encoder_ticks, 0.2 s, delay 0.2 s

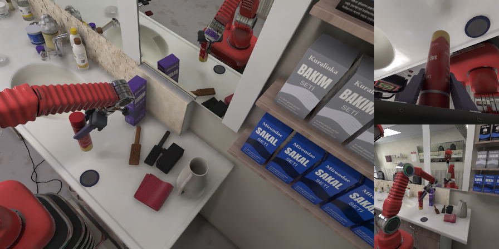R joints 8 18 95 21 101 31, 431 38 1052, -48 42 -77, -66 -75 0, 53. Camera 203 -542 1853, 56 28 -78, 62 -77 17
2141,2255,3132,2287,3193,2395,53

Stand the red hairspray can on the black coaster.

2217,2221,3211,2179,3193,2239,43
